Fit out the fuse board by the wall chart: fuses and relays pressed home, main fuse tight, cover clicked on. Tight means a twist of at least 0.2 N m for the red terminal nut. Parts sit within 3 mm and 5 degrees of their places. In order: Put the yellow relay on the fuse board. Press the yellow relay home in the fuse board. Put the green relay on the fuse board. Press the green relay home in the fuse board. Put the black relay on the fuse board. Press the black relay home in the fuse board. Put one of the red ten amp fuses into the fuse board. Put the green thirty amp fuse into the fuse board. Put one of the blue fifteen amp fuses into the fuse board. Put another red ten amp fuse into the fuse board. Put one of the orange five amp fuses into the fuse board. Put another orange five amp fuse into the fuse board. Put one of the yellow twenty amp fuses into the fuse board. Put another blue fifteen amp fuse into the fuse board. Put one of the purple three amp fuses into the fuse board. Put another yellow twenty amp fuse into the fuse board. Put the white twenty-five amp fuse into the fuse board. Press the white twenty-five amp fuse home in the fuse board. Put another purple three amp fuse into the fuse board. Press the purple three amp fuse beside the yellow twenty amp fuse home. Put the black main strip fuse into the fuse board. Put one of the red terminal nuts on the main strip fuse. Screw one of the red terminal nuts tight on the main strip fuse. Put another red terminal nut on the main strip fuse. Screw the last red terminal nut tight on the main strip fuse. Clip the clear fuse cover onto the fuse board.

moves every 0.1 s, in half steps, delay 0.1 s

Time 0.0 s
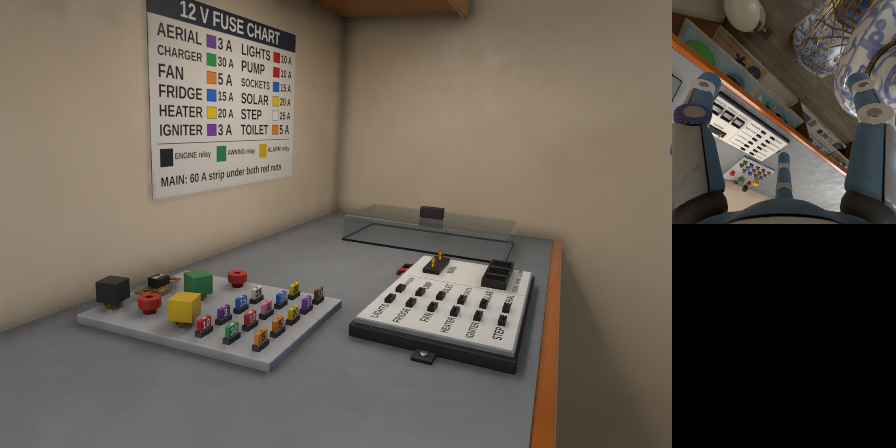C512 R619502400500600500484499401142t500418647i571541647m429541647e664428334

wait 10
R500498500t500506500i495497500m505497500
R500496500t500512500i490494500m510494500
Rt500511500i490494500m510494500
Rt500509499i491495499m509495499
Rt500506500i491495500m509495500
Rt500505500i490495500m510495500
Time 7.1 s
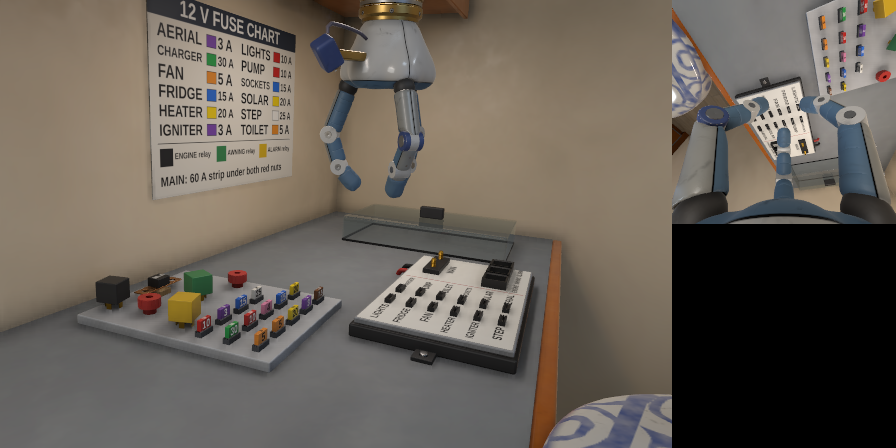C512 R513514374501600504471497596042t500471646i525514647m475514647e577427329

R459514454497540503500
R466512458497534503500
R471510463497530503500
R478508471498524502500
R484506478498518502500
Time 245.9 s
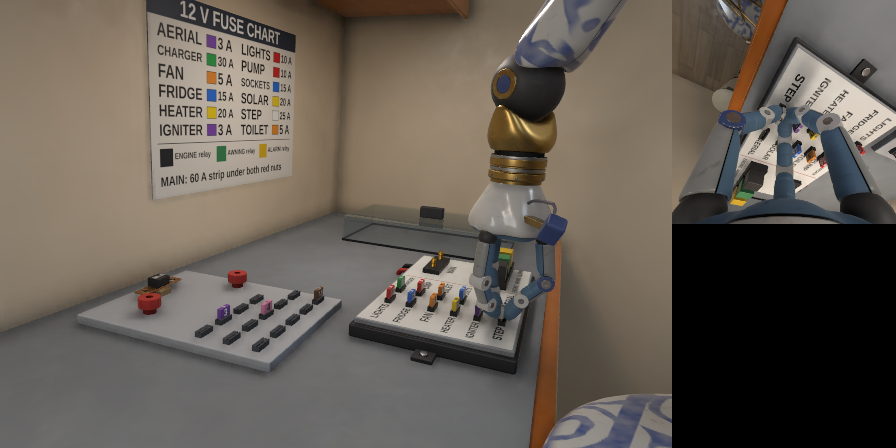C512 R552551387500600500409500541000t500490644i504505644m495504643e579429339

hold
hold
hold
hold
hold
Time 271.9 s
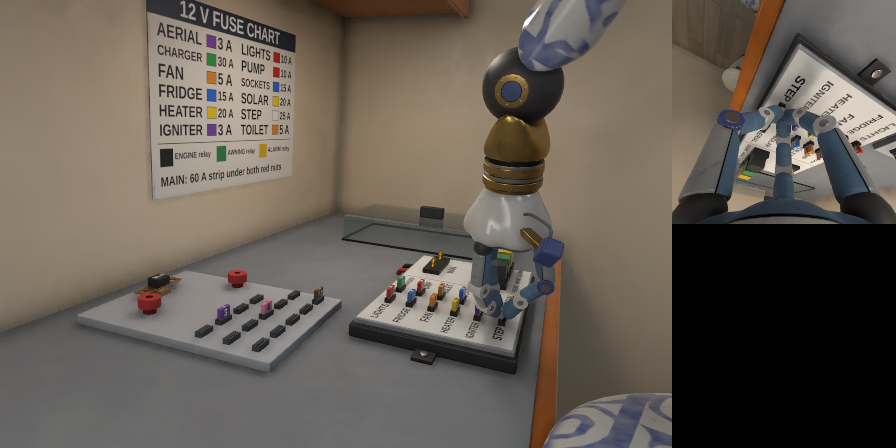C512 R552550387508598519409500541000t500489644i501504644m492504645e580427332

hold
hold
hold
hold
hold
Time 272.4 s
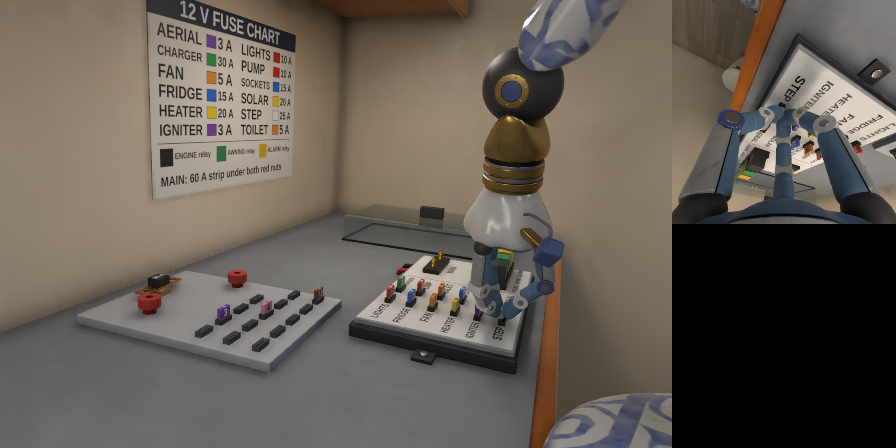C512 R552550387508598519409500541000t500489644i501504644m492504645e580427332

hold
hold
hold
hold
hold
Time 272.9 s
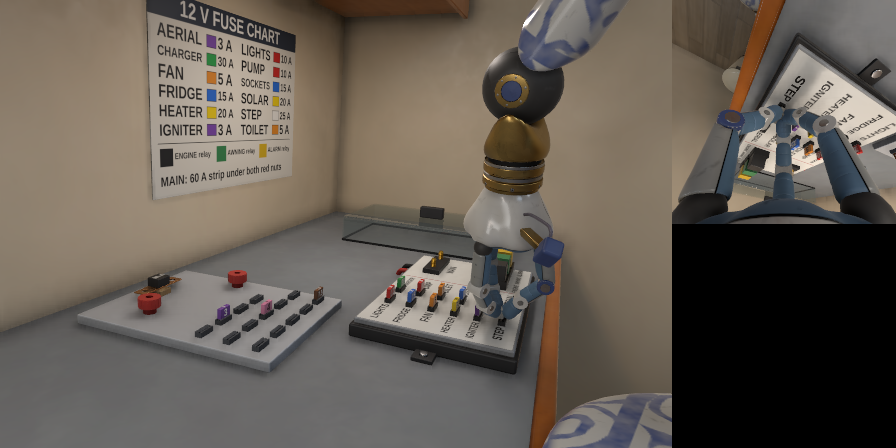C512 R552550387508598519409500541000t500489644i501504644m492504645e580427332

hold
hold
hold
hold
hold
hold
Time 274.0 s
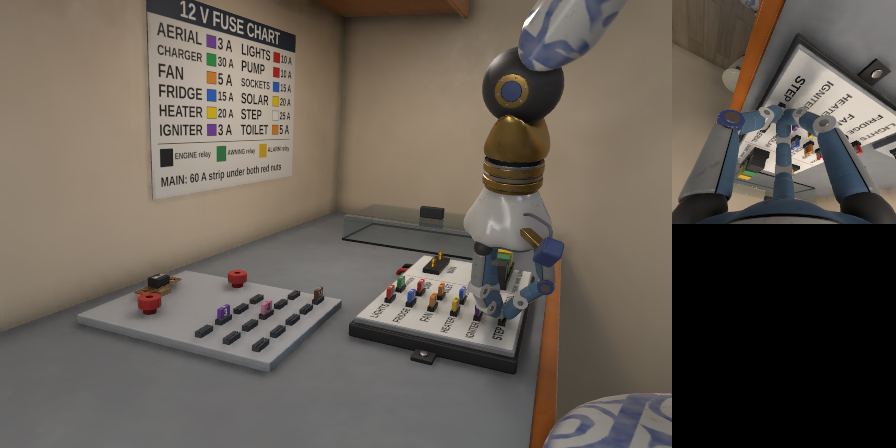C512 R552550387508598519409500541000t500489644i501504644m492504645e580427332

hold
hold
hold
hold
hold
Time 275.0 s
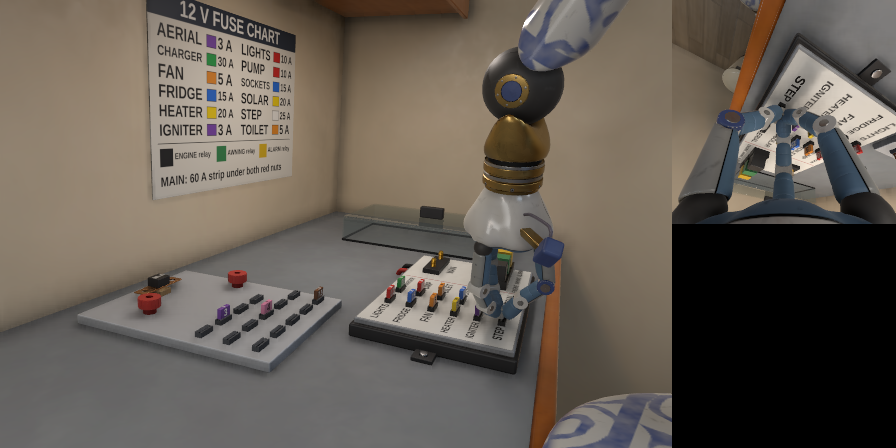C512 R552550387508598519409500541000t500489644i501504644m492504645e580427332

hold
hold
hold
hold
hold
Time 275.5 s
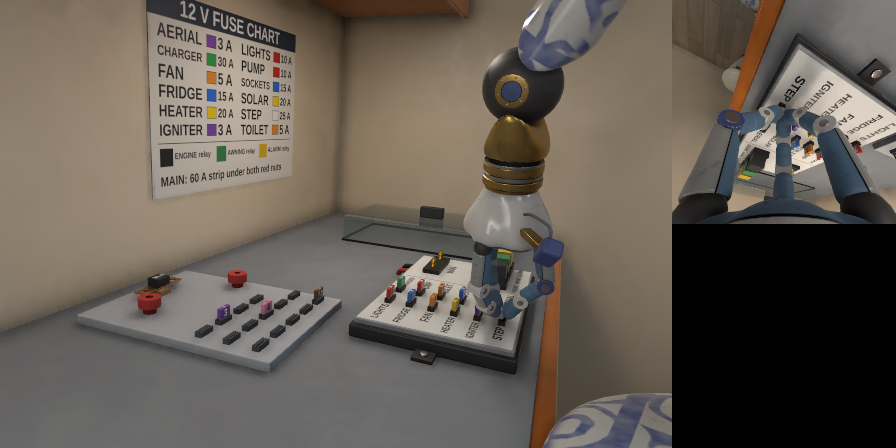C512 R552550387508598519409500541000t500489644i501504644m492504645e580427332

hold
hold
hold
hold
hold
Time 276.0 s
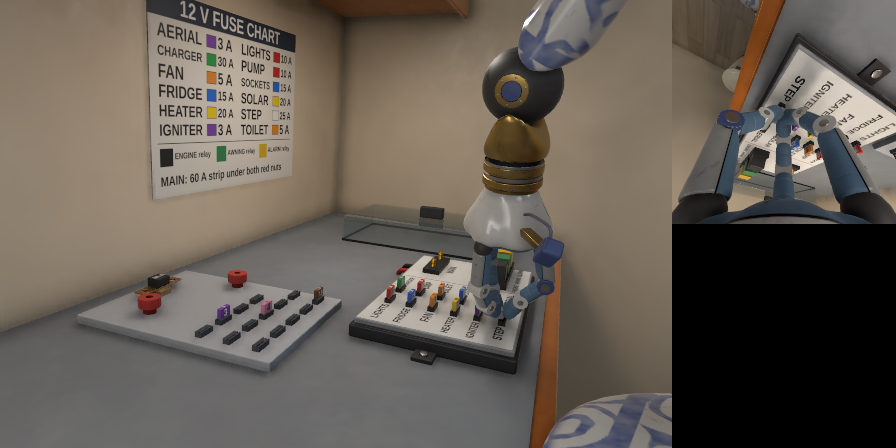C512 R552550387508598519409500541000t500489644i501504644m492504645e580427332

hold
hold
hold
hold
hold
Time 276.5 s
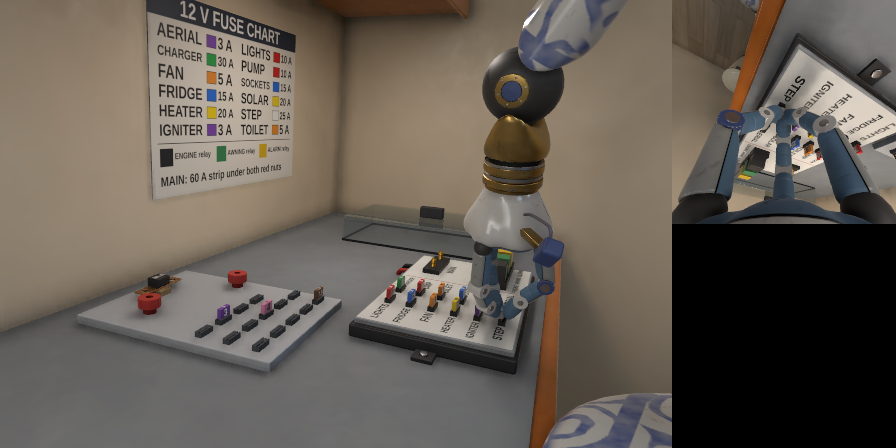C512 R552550387508598519409500541000t500489644i501504644m492504645e580427332

hold
hold
hold
hold
hold
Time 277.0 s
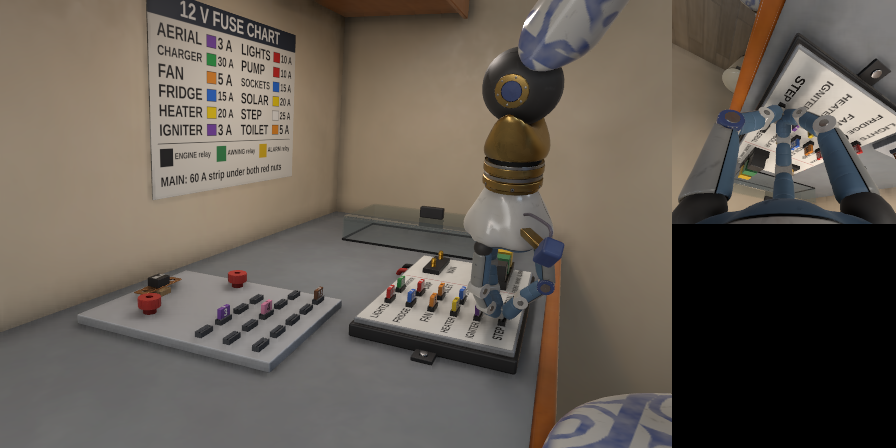C512 R552550387508598519409500541000t500489644i501504644m492504645e580427332

hold
hold
hold
hold
hold
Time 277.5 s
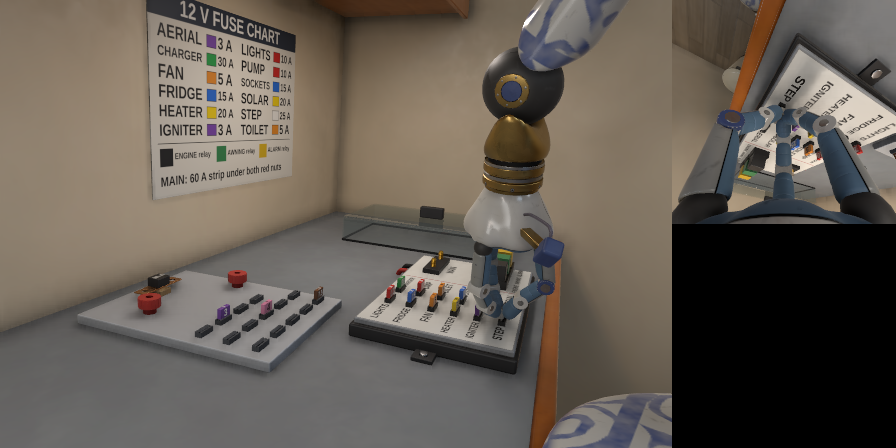C512 R552550387508598519409500541000t500490644i501504644m492504645e580427332

hold
hold
hold
hold
hold
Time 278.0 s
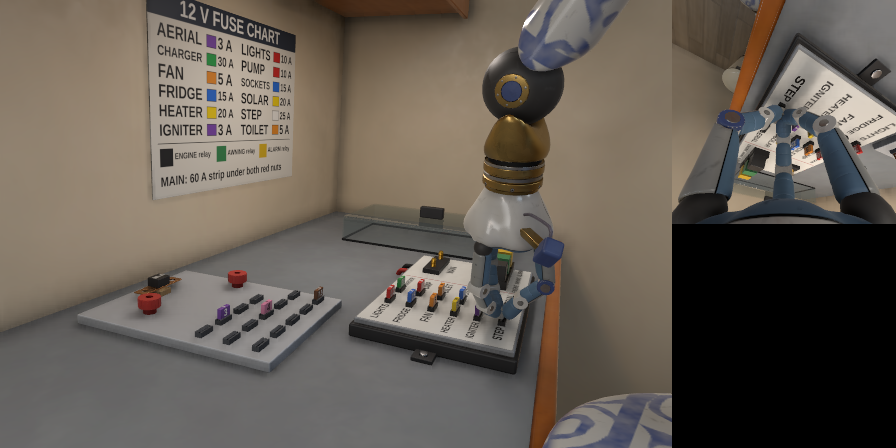C512 R552550387508598519409500541000t500489644i501504644m492504645e580427332

hold
hold
hold
hold
hold
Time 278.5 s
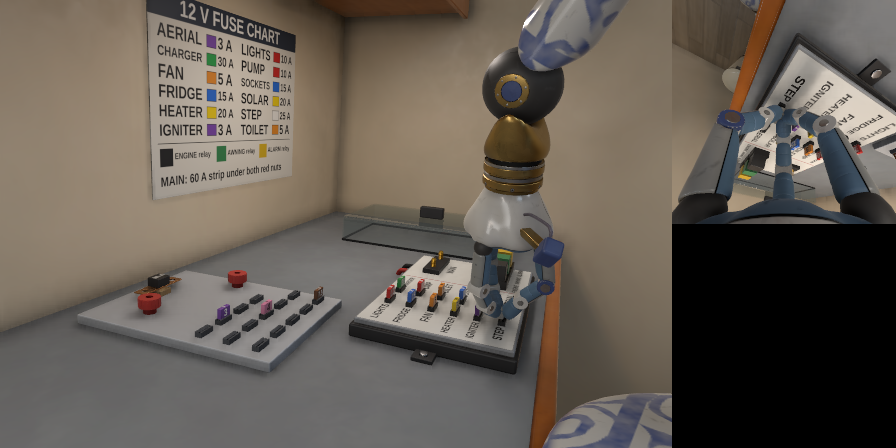C512 R552550387508598519409500541000t500489644i501504644m492504645e580427332

hold
hold
hold
hold
hold
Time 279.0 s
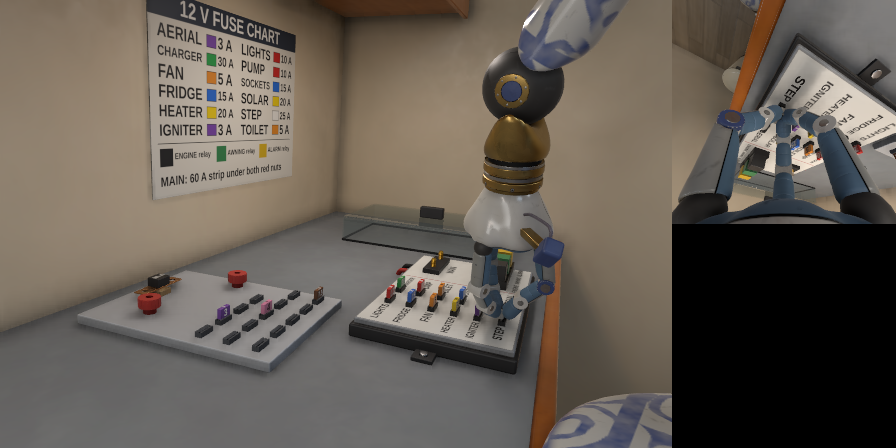C512 R551550387508598519409500541000t500490644i501504644m492504645e580427332

hold
hold
hold
R496492489498500502500
R498492491493500503500
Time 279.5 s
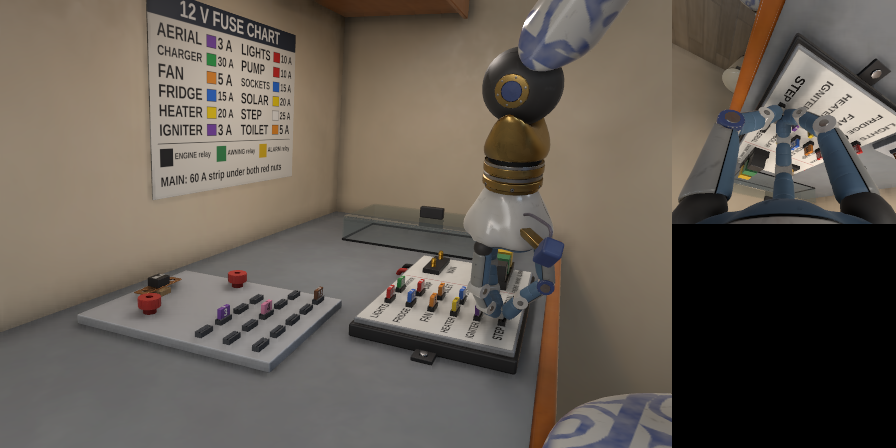C512 R552550387508598519409500541000t500489644i501504644m492504645e580427332

R499492494491502504500
R499492496489502504500
R500492498489500504500
R502494500489500504500
R503494503489502504500
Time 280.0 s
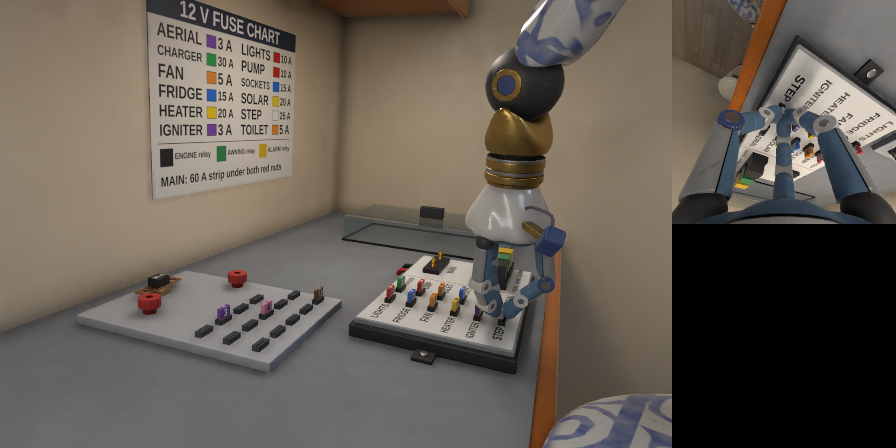C512 R552550387505599510409500541000t500490644i502504644m493504645e580428334

R503494505489502504500
R505494507491500506500
R506494509491500506500
R506494511489500506500
R507494514489500504500
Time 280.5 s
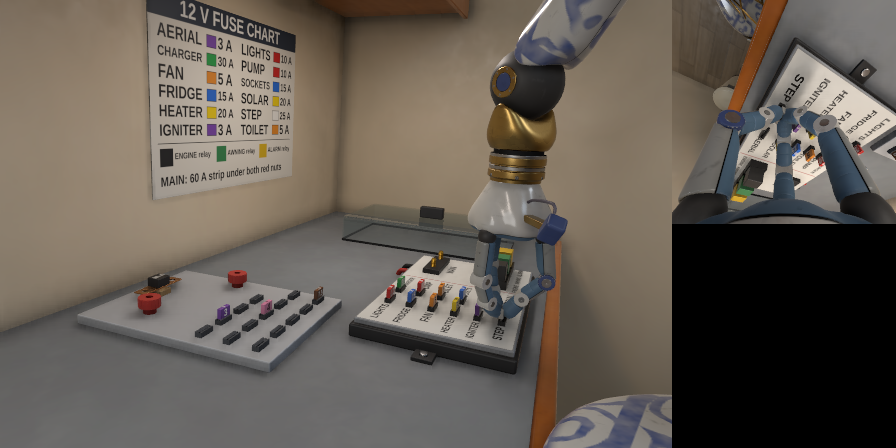C512 R552550387500600500409500541000t500490644i503504645m494504644e579428338

R509494516491500504500m536479458
R509494516493500505500
R509494516
Rt500531476
hold
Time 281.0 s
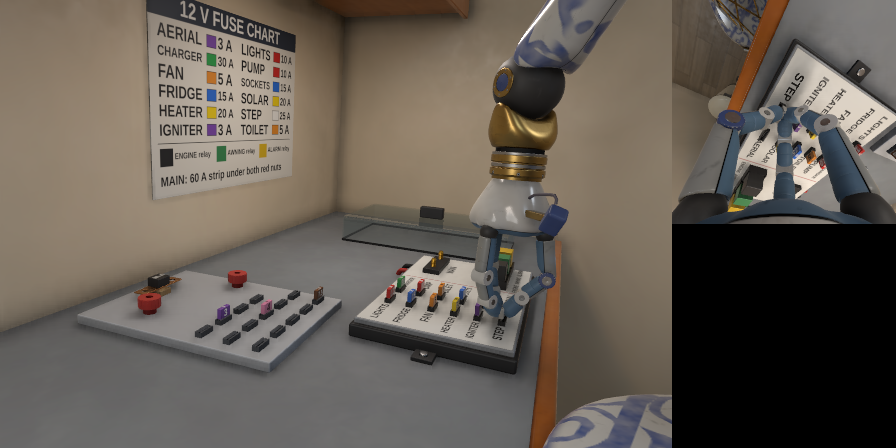C512 R552550388497600493409500541000t500490644i504504645m495504644e579429341

Rm535478459
hold
hold
hold
hold
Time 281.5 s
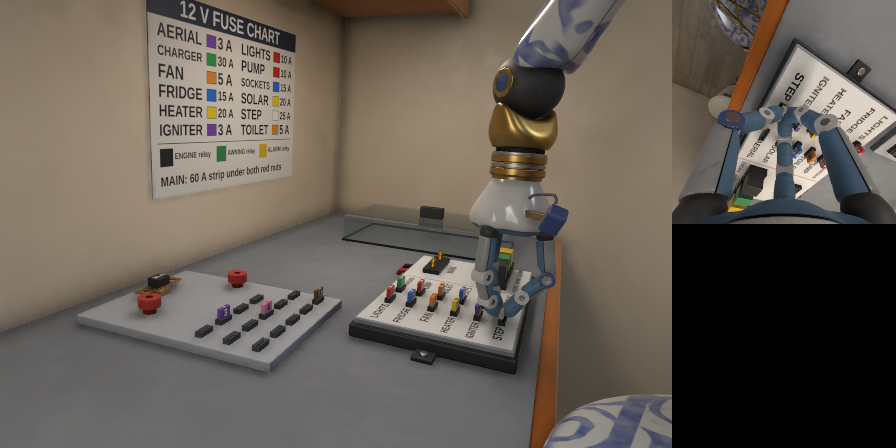C512 R552550388497600493409500541000t500490644i504504645m495504644e579429341

R507494516500500500500
hold
hold
R507492516
hold
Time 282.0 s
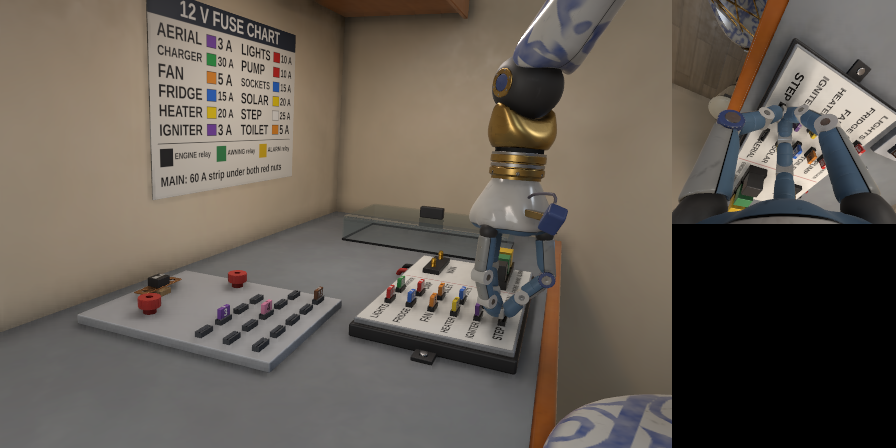C512 R552550388497600493409500541000t500490644i504504645m495504644e579429342

hold
hold
hold
hold
hold
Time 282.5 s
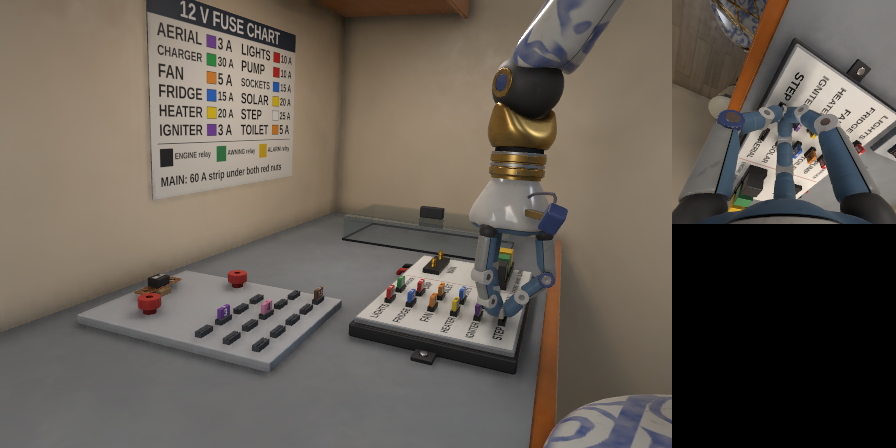C512 R552550388497600493409500541000t500490644i504504645m495504644e579429342

hold
hold
hold
R507492516500500500500
hold
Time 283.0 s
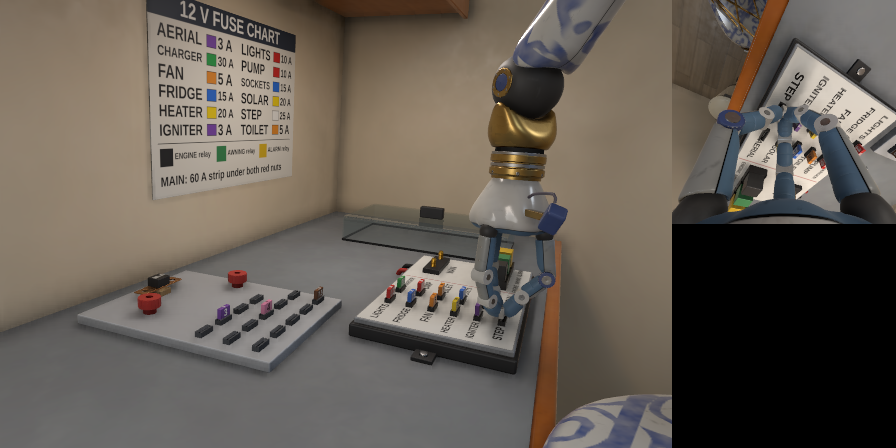C512 R552550388497600492409500541000t500490644i504504645m495504644e579429342

hold
hold
hold
hold
hold
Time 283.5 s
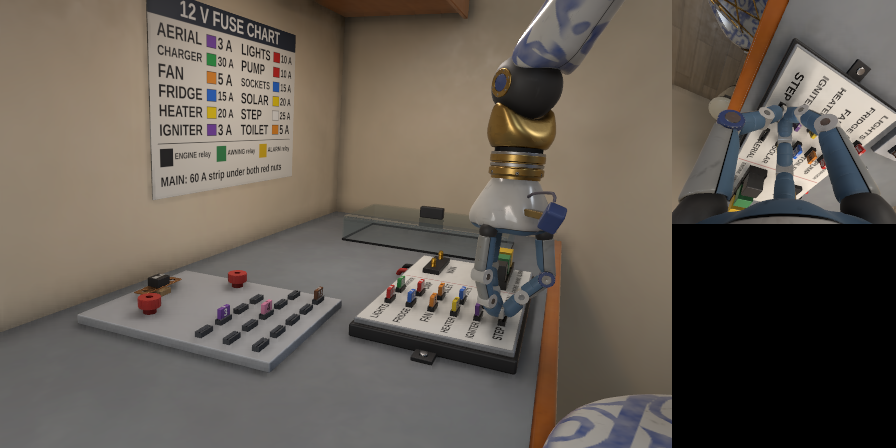C512 R552550388497600492409501541000t500490644i504504645m495504644e579429342

hold
hold
hold
hold
R507492516502500502500
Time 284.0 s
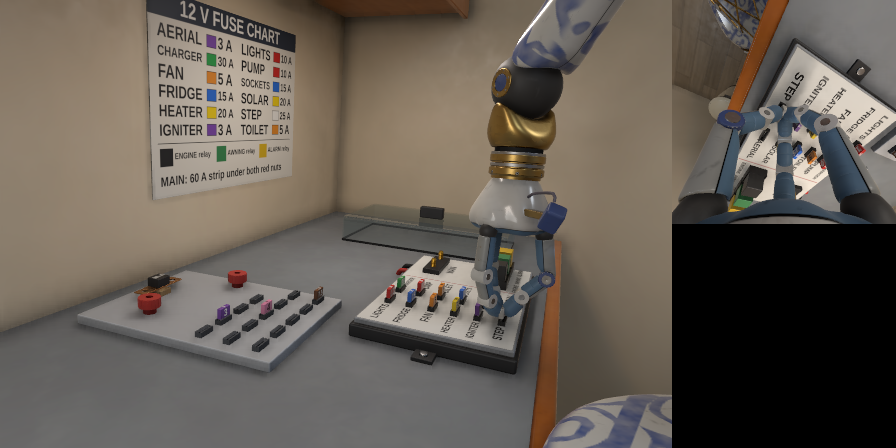C512 R552550388497600492409501541000t500490644i504504645m495504644e579429342

hold
R507492516500500500500
hold
hold
hold
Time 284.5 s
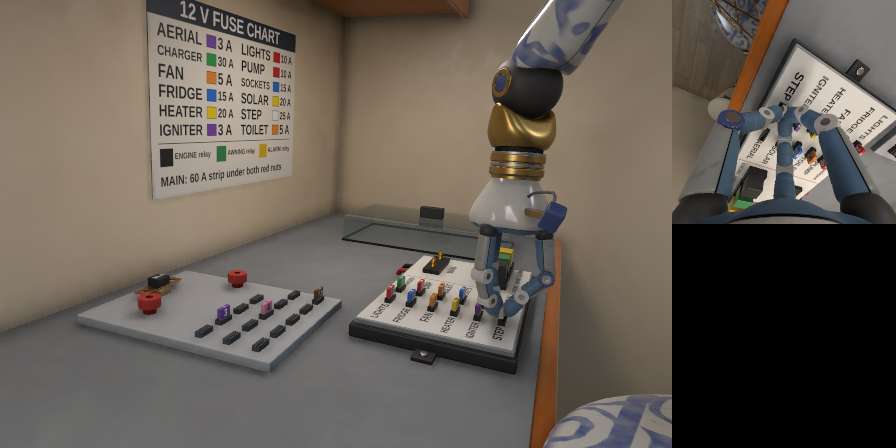C512 R552550388497600491409501541000t500490644i504504645m496504644e579430343

hold
hold
hold
hold
hold
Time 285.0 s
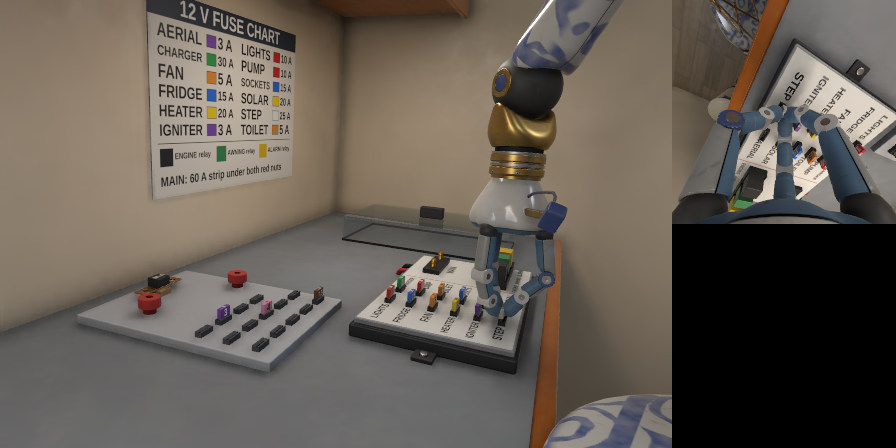C512 R552550388497600491409501541000t500490644i504504645m496504644e579430343

hold
hold
hold
hold
hold
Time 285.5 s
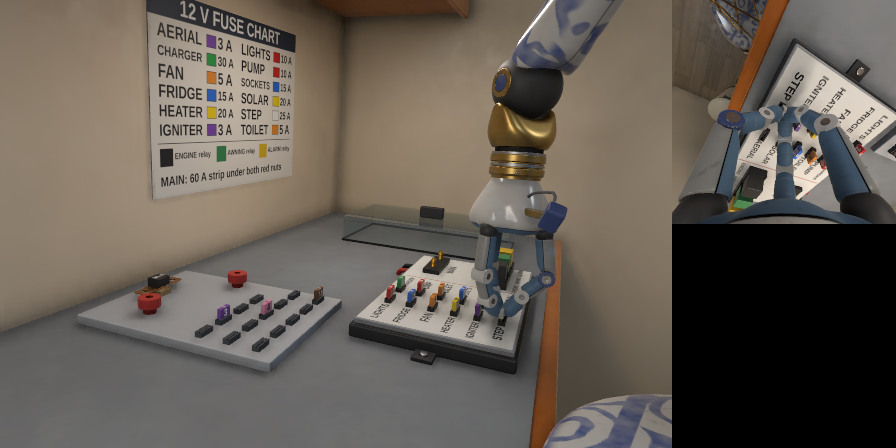C512 R552550388497600491409501541000t500490644i504504645m496504644e579430343

hold
R505492513500500502500
hold
hold
hold
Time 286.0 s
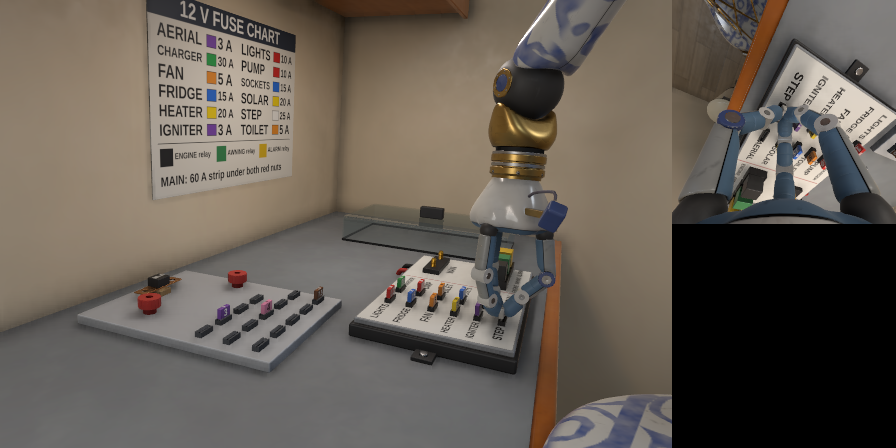C512 R552550388496599490409500541000t500490644i504504645m495504644e579430343

hold
hold
hold
hold
hold
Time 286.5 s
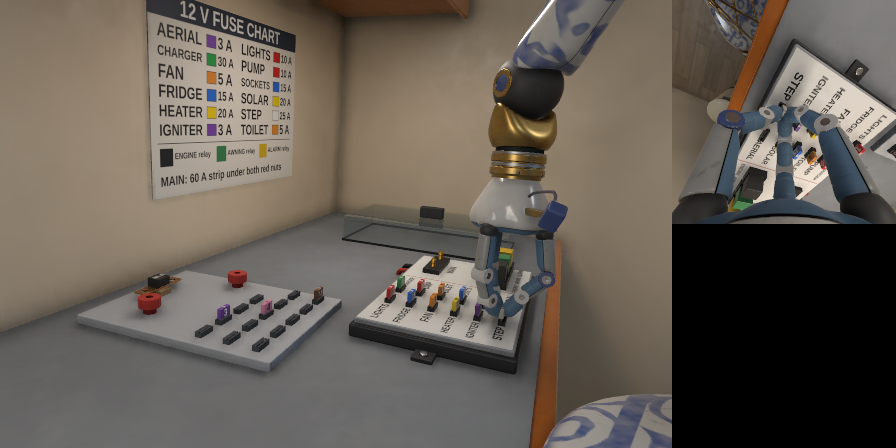C512 R552550388496599490409500541000t500490644i504504645m495504644e579430343

hold
hold
hold
hold
hold
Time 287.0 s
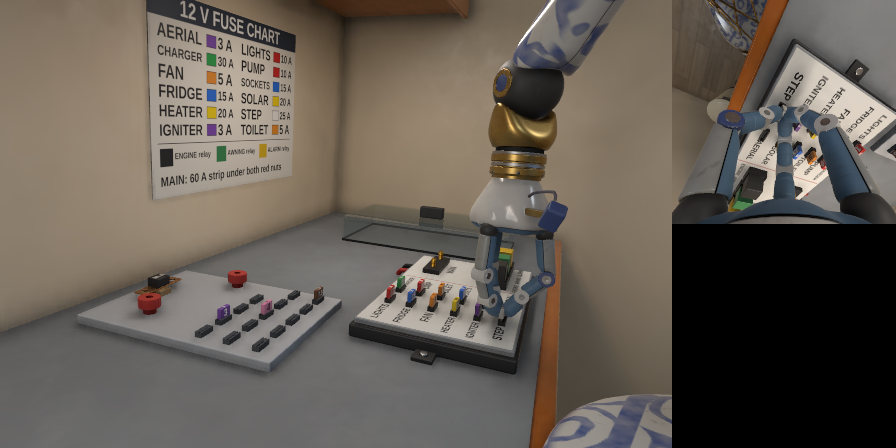C512 R552550388496599490409500541000t500490644i504504645m495504644e579430343

hold
hold
hold
R507492514
R507492516500500500500
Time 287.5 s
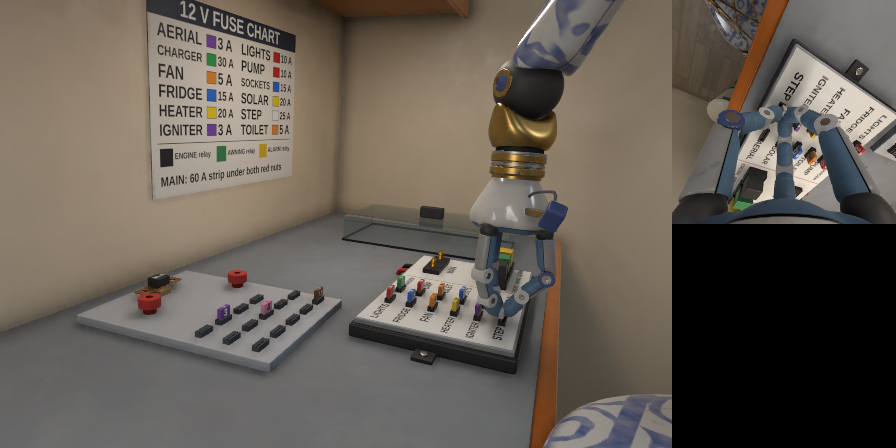C512 R552550388496599490409500541000t500490644i504504645m495504644e579430343

hold
hold
hold
R507492516
hold
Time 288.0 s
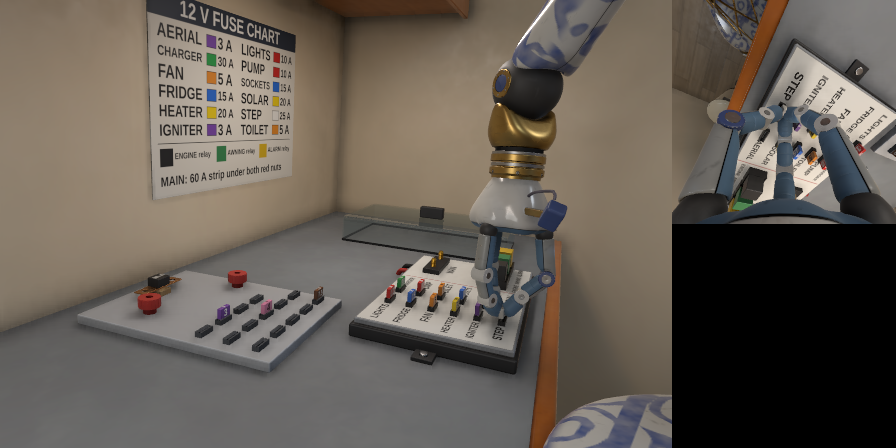C512 R552550388496599489409501541000t500490644i504504645m496504644e579430343

hold
hold
hold
hold
hold
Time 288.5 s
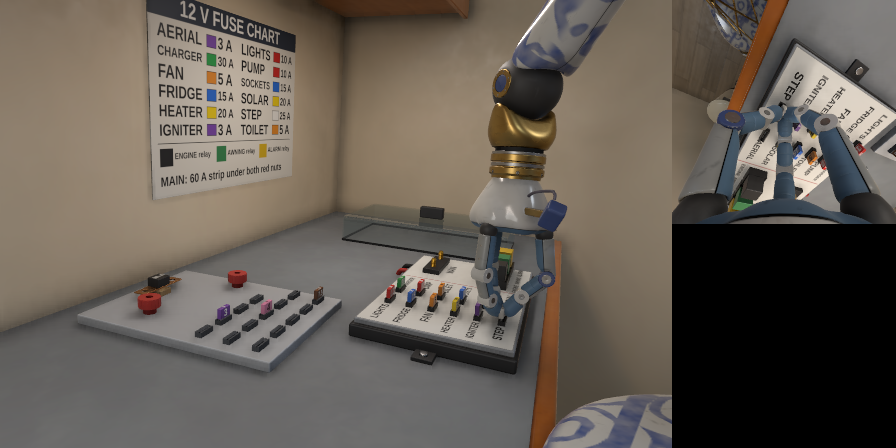C512 R552550388496599489409501541000t500490644i504504645m496504644e579430343

R507492516500500502500
hold
hold
hold
hold
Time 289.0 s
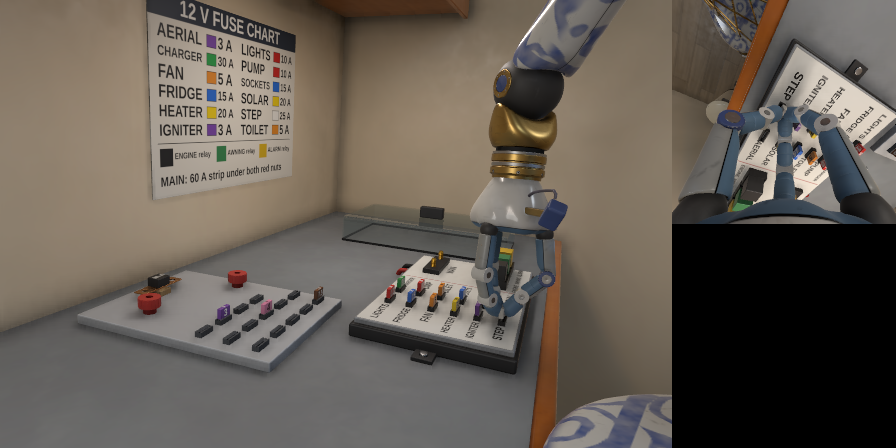C512 R552550388495599489409500541000t500490644i504504645m496504644e579430344

hold
hold
hold
hold
hold
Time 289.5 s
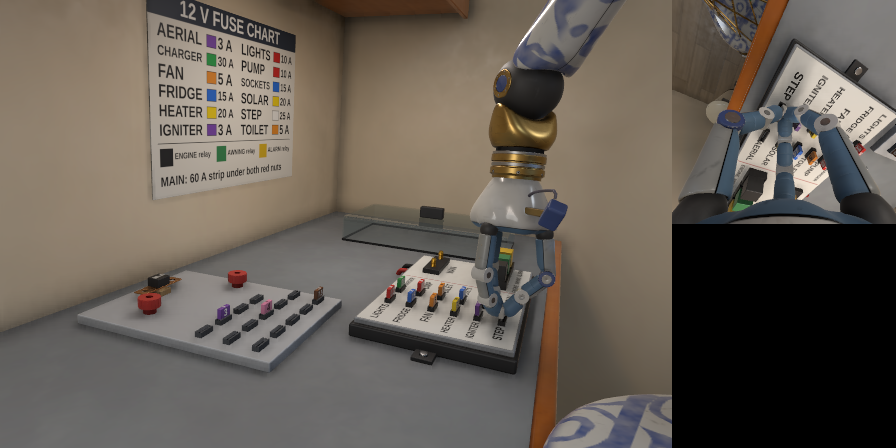C512 R552550388495599489409500541000t500490644i504504645m496504644e579430344

hold
hold
hold
R507492516
hold
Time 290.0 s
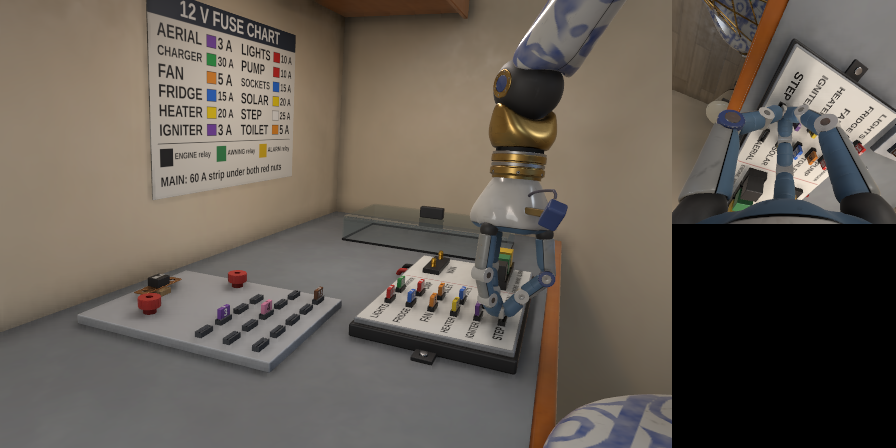C512 R552550388495599489409500541000t500490644i504504645m496504644e579430344

hold
hold
hold
hold
R507492516500500500500
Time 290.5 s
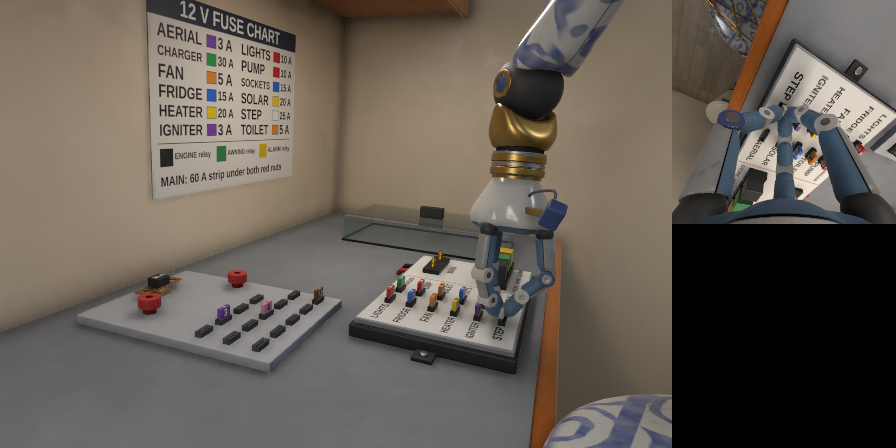C512 R552550388495599488409500541000t500490644i504504645m496504644e579430344

hold
hold
hold
hold
hold
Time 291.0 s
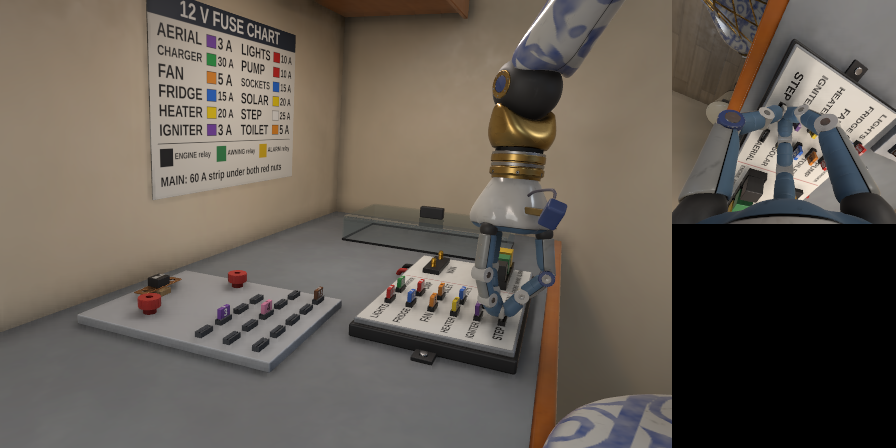C512 R552550388495599488409501541000t500490644i504504645m496504644e579430344

hold
hold
R507492516502500502500
hold
hold
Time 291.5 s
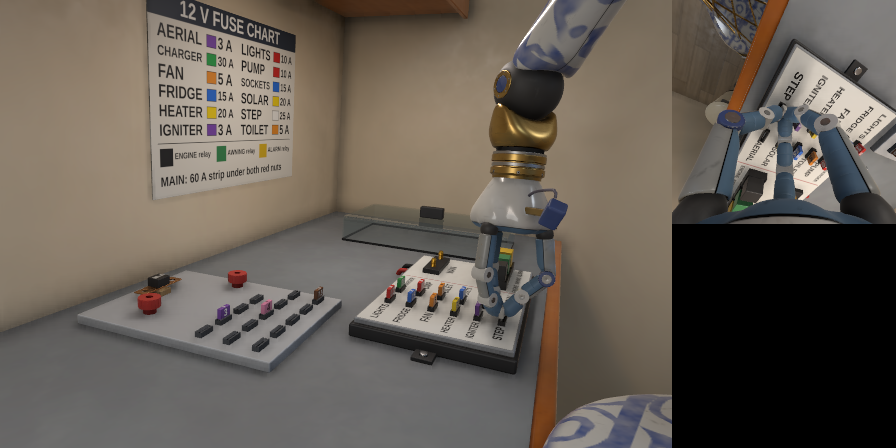C512 R552550388494599487409500541000t500490644i504504645m496504644e579430344

hold
hold
hold
hold
hold
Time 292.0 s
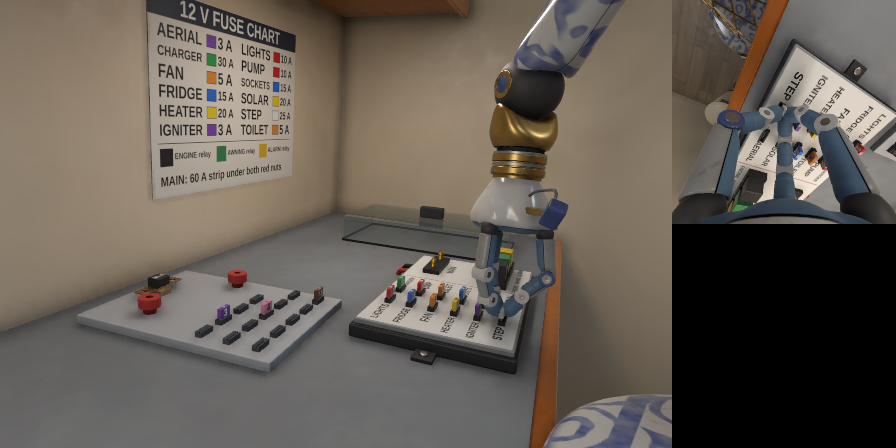C512 R552550388494599487409500541000t500490644i504504645m496504644e579430344

R507492516500500500500
hold
hold
hold
hold
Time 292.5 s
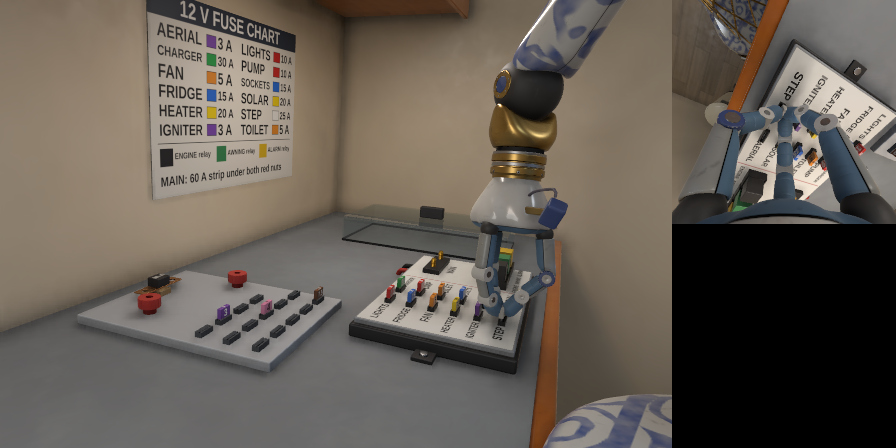C512 R552550388494599487409500541000t500490644i504504645m496504644e579430345

hold
hold
hold
hold
hold
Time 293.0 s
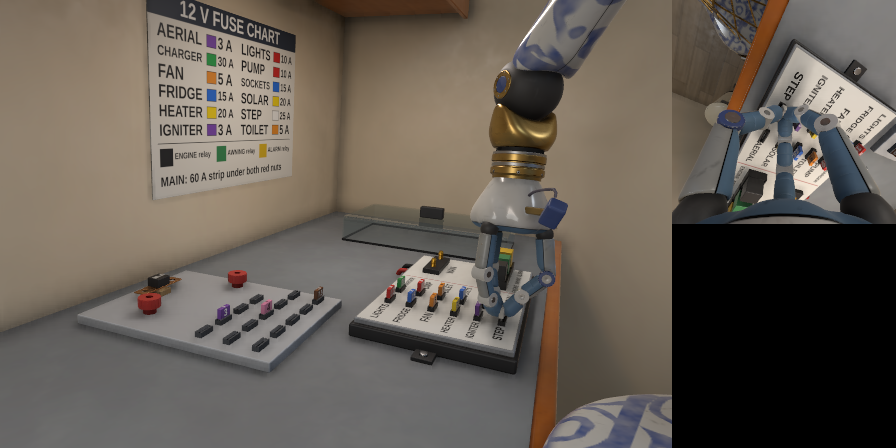C512 R552550388494599487409500541000t500490644i504504645m496504644e579430345

hold
hold
hold
hold
hold
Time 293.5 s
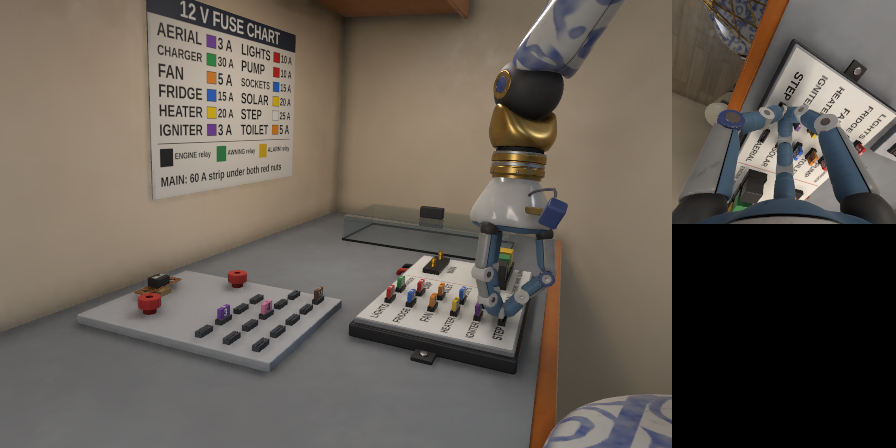C512 R552550388494599487409500541000t500490644i504504645m496504644e579430345

hold
R507492516
hold
hold
R507492516500500500500
